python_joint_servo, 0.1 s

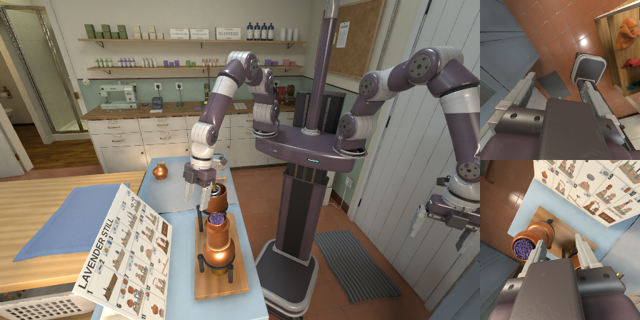R joints 0 29 25 81 -4 30 9, 561 -197 1129, 26 -4 -96, -10 -99 1, 59. L joints 45 17 34 92 0 37 -45, 332 458 1115, 0 0 -100, 0 -100 0, 94. Torso joints 886. Base. Camera 966 200 1585, -76 -44 -48, -50 86 1
right.servo_j([0.003, 0.507, 0.437, 1.416, -0.069, 0.515, 0.152])
right.gripper.move(0.059)
left.servo_j([0.781, 0.288, 0.598, 1.609, 0.002, 0.648, -0.783])
left.gripper.move(0.094)
torso.move(0.886)
base.move(0.000, 0.000, 0.000)

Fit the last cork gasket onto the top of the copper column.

right.servo_j([0.121, 0.512, 0.453, 1.435, -0.040, 0.495, 0.008])
left.servo_j([0.782, 0.288, 0.598, 1.609, 0.001, 0.647, -0.783])
